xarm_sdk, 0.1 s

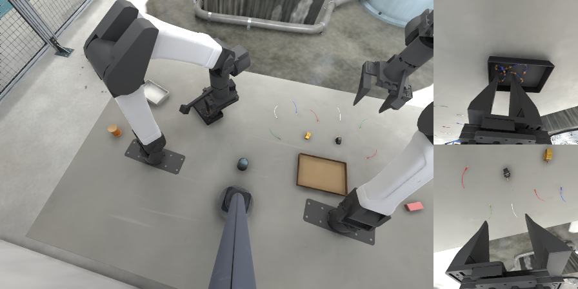R 398 -293 121, 0 4 -100, -1 100 4, 75. L 274 182 20, 8 -2 -100, 67 74 4, 26. Camera -103 21 623, 40 14 -91, 34 -94 0
right.set_servo_cartesian([397.9, -292.9, 121.1, 177.6, 0.1, -179.2])
right.set_gripper_position(850)
left.set_servo_cartesian([274.1, 181.7, 20.3, 177.9, 4.0, 137.5])
left.set_gripper_position(294)

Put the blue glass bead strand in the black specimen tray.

left.set_servo_cartesian([274.8, 181.3, 42.5, 177.7, 5.2, 137.5])
left.set_gripper_position(293)
